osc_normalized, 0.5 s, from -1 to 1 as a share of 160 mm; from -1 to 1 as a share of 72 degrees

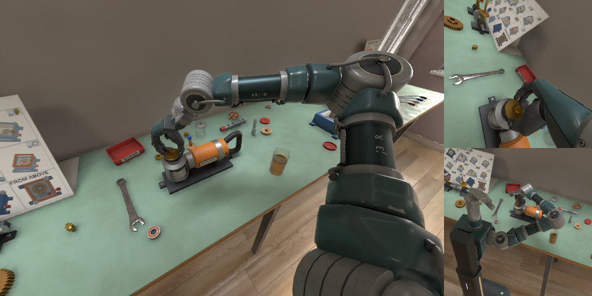R 514 -90 995, 0 0 -100, 74 67 0, 41, tips 15 18 124, 23 74 125, 6 74 125, -10 40 63, -21 39 57. Base. Head -30 42. Camera 124 -46 1335, 64 -37 -67, -50 -87 0

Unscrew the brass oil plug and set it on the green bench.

[-0.002, -0.001, 0.026, 0.000, -0.001, -0.031, 0.12, -0.003, -0.057, 0.006, -0.002, 0.019, -0.001, 0.000, 0.020, 0.004, 0.000, 0.000, 0.000, 0.000, 0.000, 0.000, 0.000, 0.000, 0.000, 0.000, 0.000]
